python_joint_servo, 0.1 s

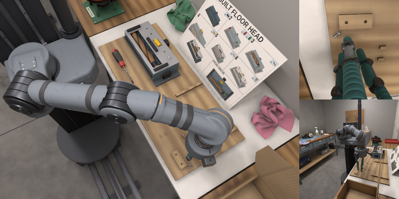R joints 9 -56 70 35 -27 90 70, 562 355 69, 0 -1 -100, -75 -66 1, 26. Torso joints 796. Base. Camera 652 127 894, -39 22 -89, 49 87 0
arm.servo_j([0.150, -0.985, 1.219, 0.610, -0.476, 1.577, 1.218])
arm.gripper.move(0.026)
torso.move(0.796)
base.move(0.000, 0.000, 0.000)

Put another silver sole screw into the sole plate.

arm.servo_j([0.083, -0.844, 1.270, 0.558, -0.461, 1.569, 1.232])
